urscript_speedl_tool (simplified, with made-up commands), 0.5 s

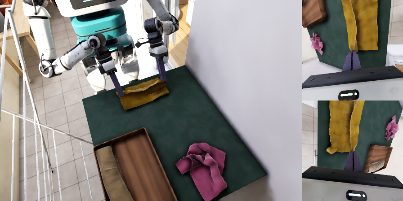R -168 705 540, 30 84 -46, 34 -54 -77, 3. L 41 704 628, 20 85 -49, -34 53 78, 3. Base. Camera 784, -3 82 57, 100 3 0

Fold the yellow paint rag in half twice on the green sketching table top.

right: speedl(in_tool([-0.004, -0.078, 0.009, -0.06, 0.01, 0.00]), a=5)
right: rq_move(248)
left: speedl(in_tool([0.004, 0.077, 0.011, 0.08, 0.00, 0.00]), a=5)
left: rq_move(249)
set_base([0.000, 0.000, 0.000])
